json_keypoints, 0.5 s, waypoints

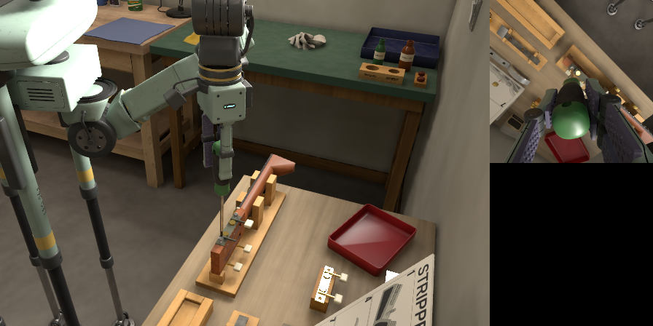R 564 -300 282, 1 -4 -100, -41 91 -4, 33. Base. Camera 626 -892 689, -3 82 -57, 100 5 3
{"arm": {"points": [563.4, -295.5, 402.0, 575.0, -324.3, 283.2, 553.3, -276.3, 281.1]}, "base": [0.0, 0.0, 0.000]}

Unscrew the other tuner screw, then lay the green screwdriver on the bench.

{"arm": {"points": [561.3, -295.6, 394.0, 556.1, -321.2, 274.9, 568.2, -279.6, 273.3]}, "base": [0.3, -0.4, 0.000]}
